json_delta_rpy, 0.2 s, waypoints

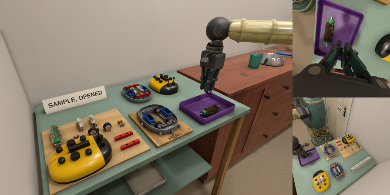R 655 -499 908, 1 1 -100, 98 -22 1, 11. Camera 336 172 1244, 63 -60 -49, -69 -72 -1

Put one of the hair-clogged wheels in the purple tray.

{"arm": {"position": {"x": 0.2, "y": -0.6, "z": -24.5}, "grip": 0.00}}
